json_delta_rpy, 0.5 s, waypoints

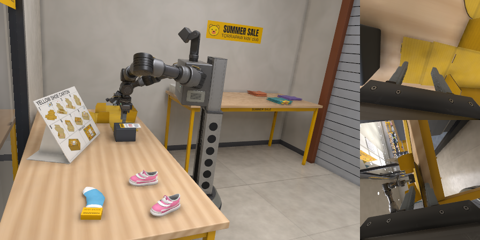R 591 -342 19, 11 98 -19, 4 -20 -98, 26. L 493 198 60, 7 -14 -99, 19 -97 15, 60. Base. Camera 420 1877 550, -16 -95 -27, -99 14 9

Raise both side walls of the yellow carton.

{"right": {"position": {"x": -4.8, "y": 22.9, "z": -4.0}, "rotation": {"roll": -0.1, "pitch": -0.1, "yaw": -0.1}, "grip": 0.00}, "left": {"position": {"x": -1.4, "y": 4.2, "z": -8.0}, "rotation": {"roll": 1.0, "pitch": 1.6, "yaw": -0.1}}, "base": {"forward": 0.2, "left": 0.0, "turn_left": 0.0}}
